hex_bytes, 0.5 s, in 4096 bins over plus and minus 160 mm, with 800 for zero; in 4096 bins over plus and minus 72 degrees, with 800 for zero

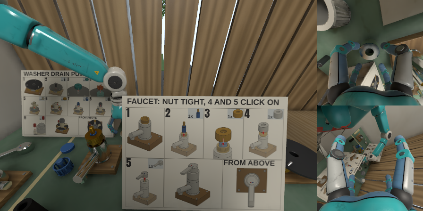R 178 -164 108, -90 43 7, -1 -18 98, 126, tips 0 -73 123, 72 0 123, 0 72 123, -72 0 123. L -139 332 356, 0 100 -1, 44 -1 -90, 66, tips 0 40 123, 39 0 123, 0 -40 123, -40 0 123. Base. Camera 395, 0 52 85, 100 0 0

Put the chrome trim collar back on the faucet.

80080080080080080000080080080080080080080080080080080080080E7E9993800800800798800800800800800800800800800800800800800800800
